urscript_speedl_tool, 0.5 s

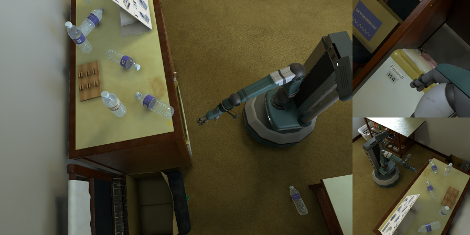R 41 1405 494, -32 94 -11, -89 -33 -32, 96, tips 15 -12 123, 21 102 125, 4 107 125. Base. Camera 2001, -11 93 35, 99 12 0

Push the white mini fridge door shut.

halt
